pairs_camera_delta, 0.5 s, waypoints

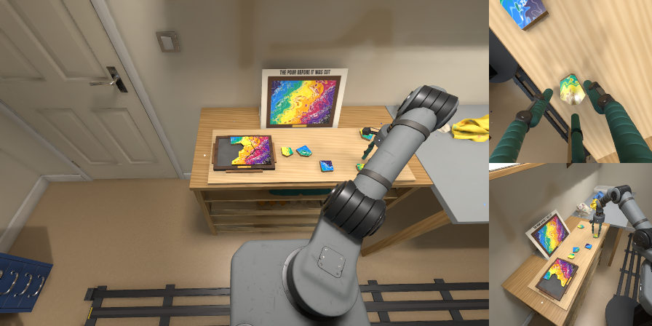R 554 5 911, 0 59 81, -18 -80 58, 65. Base. Camera 814, 0 -58 -82

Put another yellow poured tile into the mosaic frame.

position x=+4 y=+11 z=+17 rotation rx=+0.0 ry=+0.0 rz=-0.1 | base forward=+0 left=+0 turn_left=+0.0
